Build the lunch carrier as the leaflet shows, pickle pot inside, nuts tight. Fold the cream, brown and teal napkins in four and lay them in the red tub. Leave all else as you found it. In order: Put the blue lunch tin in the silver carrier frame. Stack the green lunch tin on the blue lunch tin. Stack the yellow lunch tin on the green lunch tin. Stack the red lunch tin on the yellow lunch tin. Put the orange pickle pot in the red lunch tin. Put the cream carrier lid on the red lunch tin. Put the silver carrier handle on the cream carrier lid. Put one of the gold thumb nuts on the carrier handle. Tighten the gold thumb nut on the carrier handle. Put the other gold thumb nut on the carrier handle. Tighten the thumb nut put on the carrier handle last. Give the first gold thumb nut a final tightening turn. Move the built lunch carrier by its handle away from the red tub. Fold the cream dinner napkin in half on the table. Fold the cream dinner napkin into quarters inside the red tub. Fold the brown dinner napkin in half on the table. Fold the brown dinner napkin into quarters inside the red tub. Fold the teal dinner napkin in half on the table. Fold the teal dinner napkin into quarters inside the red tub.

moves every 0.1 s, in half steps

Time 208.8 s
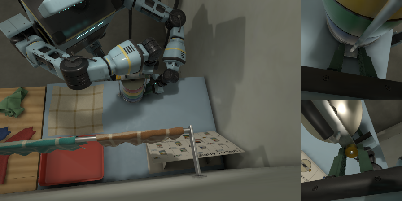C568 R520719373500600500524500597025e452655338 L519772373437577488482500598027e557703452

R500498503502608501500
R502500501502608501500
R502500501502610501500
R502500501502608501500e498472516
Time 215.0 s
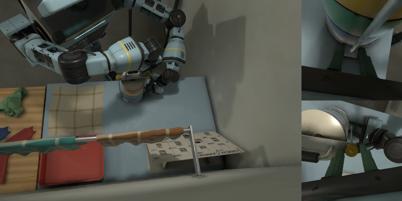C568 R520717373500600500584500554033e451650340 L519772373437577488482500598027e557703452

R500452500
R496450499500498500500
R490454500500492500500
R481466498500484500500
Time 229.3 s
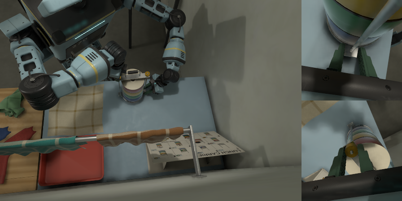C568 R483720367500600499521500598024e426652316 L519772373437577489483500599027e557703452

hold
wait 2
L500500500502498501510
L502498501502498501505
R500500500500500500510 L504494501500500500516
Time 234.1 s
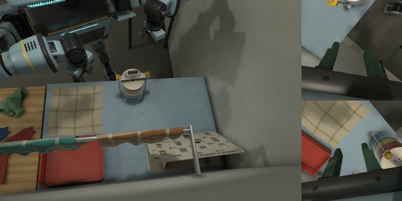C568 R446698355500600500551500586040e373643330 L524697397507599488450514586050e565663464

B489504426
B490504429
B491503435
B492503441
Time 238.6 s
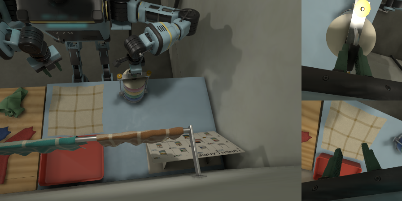C568 R414698359500600500577500563040e337643361 L503711370500600500483500598015e562668417

L518462494e502490510
L526470492e504494514
L532478490e506500516
L538482488e504498516
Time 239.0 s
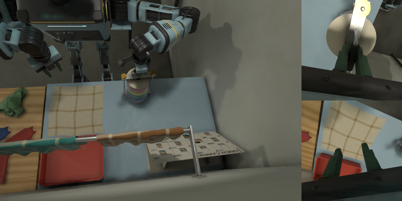C568 R414698359500600500577500564040e337643361 L509707367500600500483500598015e563668420

L542482486
L550486484
L554486482
L558488480
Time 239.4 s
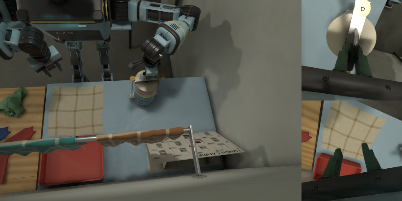C568 R414698359500600500577500563040e337643361 L520706364500600500483500599015e565669425

L562488480
L564488480
L564488480
L566488480
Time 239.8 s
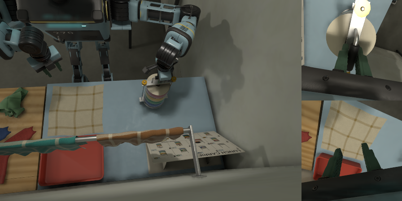C568 R414698359500600500577500563040e337643361 L535706359500600500483500598015e566671428

L566488480
L564488480
L564488480
L564488480
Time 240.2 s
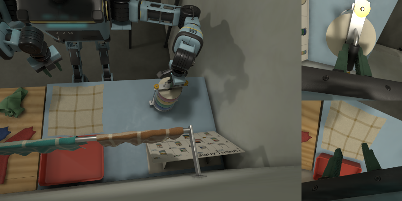C568 R414698359500600500577500563040e337643361 L550706355500600500483500598015e566673428

L564486480e496490494
L564486480e496488488
L564486480e496492486
L564488480e496496482
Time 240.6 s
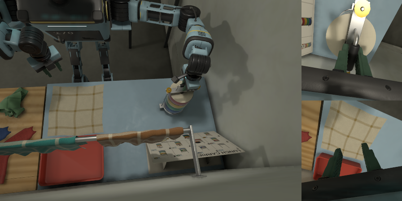C568 R414698359500600499577500563040e337643361 L565706350500600500483500598015e565671426

L562488480e492488476
L558488480
L554488482
L548488482
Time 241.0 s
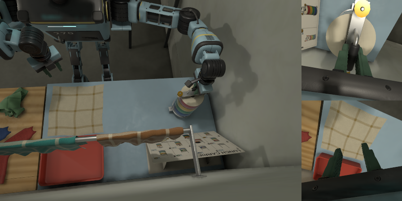C568 R414698359500600500577500564040e337643361 L579707346500600500483500598015e564670421

L542492484
L536492486500500500500
L530494488
L524496490
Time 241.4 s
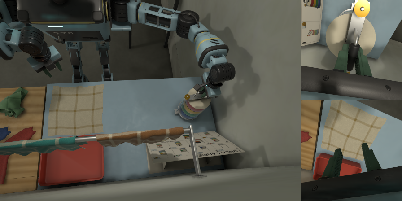C568 R414698359500600500577500563040e337643361 L587708343500600500483500598015e562669416

L518496494
L512498496
L508498498
L504498500
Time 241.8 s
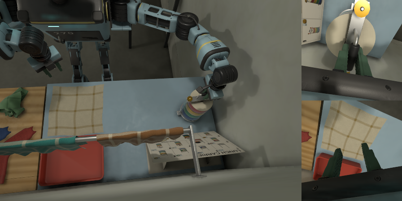C568 R414698359500600500577500563040e337643361 L591711342500600500483500598015e561670413

L500496500
L498494500
L496492502
hold
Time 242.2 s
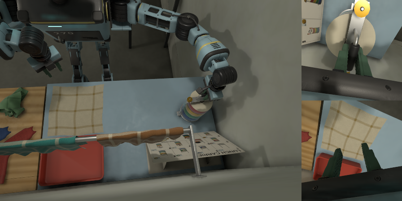C568 R414699359500600500577500563040e337643361 L591713342500600500483500598015e561671413

hold
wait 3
L496484502
L494482502
hold
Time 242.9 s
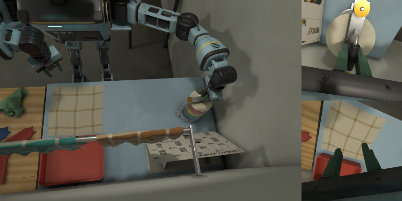C568 R414699359500600500577500563040e337643361 L590712342500600500482500598015e561671413

hold
hold
L498490502
hold
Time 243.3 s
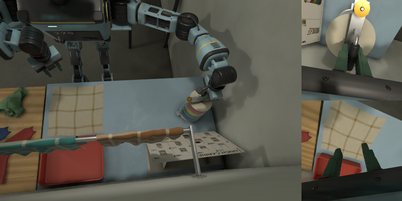C568 R414699359500600500577500563040e337643361 L590712342500600500483500598015e561671413

L498492502
L498492502
L496494502
L496492502
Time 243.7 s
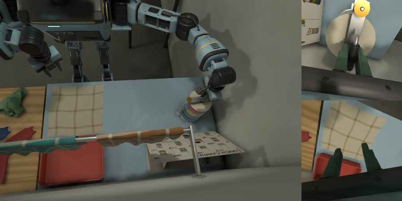C568 R414699359500600500577500563040e337643361 L590714342500600500483500598015e561671414

L498492502
L498492502
hold
hold
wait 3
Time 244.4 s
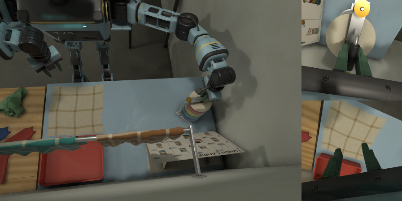C568 R414699359500600500577500563040e337643361 L590714342500600500483500598015e561671414

L500502502500500500510
L500502502500500500508
hold
hold
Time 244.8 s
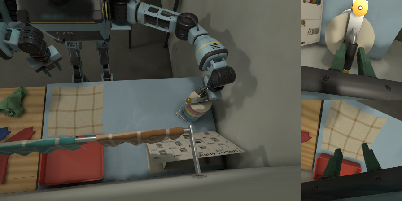C568 R414698359500600500577500563040e337643361 L590714342500600500483500598023e561671414

L500502502500498500515
hold
L500494500500500500516
L500482500
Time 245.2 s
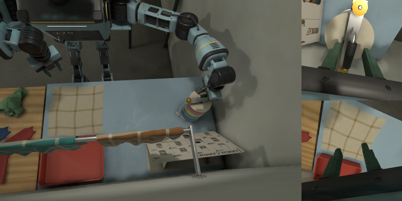C568 R414699359500600500577500564040e337643361 L590713342500600500482500598044e562671414

L500470500
L500462500
L496460500e494476496
L490460502e496478502
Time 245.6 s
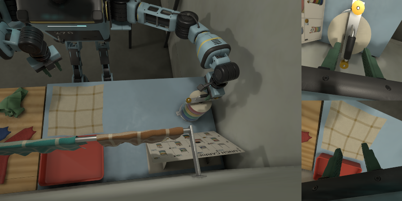C568 R414698359500600499577500563040e337643361 L589705343500600500482500598044e561668413

L476464508
L460472516
L448476520
L442480524
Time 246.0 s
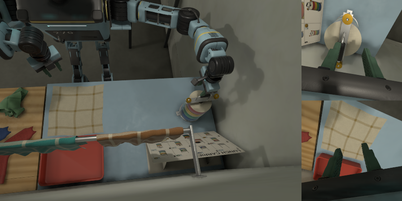C568 R414699359500600500577500564040e337643361 L580699346500600500482500598044e562667417

L446484520
L458488516
L474492510
hold
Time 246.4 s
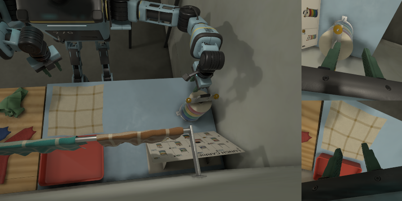C568 R414698359500600500577500563040e337643361 L572697349500600500482500598044e564668422

L498500500
hold
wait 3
L502502498
hold
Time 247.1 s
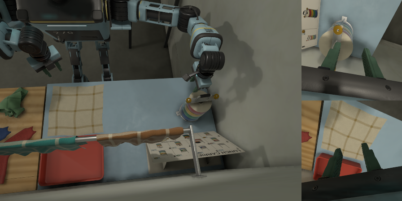C568 R414698359500600500577500563040e337643361 L572697349500600500482500598044e564668422

L502502500
hold
L500500500
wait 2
R504502504502500498500
R510502510506498494500
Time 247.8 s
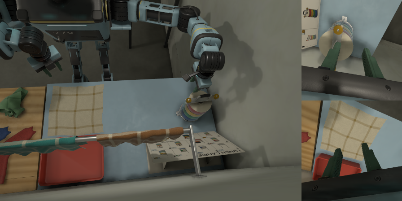C568 R414699360501600501577499564040e337643361 L573697349500600500482500598044e564668422

R516502518512498490500e496502500
R520504522516496486500e494504500
R526502526518496484500e496506498
R532500532520498480500e496510496
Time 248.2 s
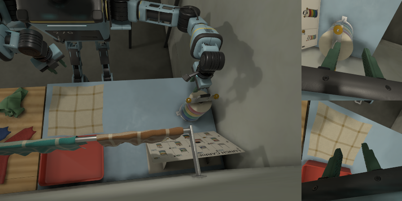C568 R419699365512598513574483564040e336644360 L572697349500600500482500598044e564668422

R538496536524498476500e494512496
R544490540528498472500e494512496
R548484540530500468500e492514496
R552476538530504466500e490516496
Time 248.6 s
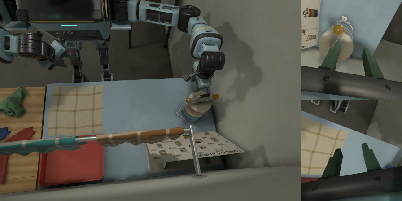C568 R429697374532589533567454558040e335647359 L573697349500600500482500598044e564668422

R556470534532506462500e490518496
R558460528534510460500e488518496
R560450518536514458500e490522494
R560442506534520456500e488520496
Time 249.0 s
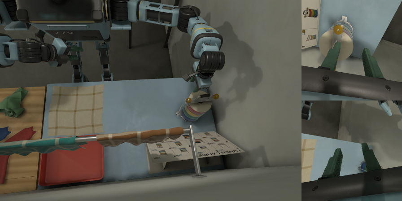C568 R442687379559564549553423536040e333651358 L573697349500600500482500598044e564668422

R558440490534526456500e486524496
R554436474534532458500e486526496
R548438456534536460500e486526496
R542442436534542464500e488526496
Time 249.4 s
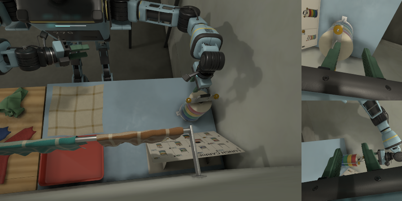C568 R454674372585529543531405503040e331655357 L573697349500600500482500598044e564668422

R534454416534548468500e488528496
R522468402532554474500e484528498
R511484390532558482500e484524500
R499502380532558488500e486526500
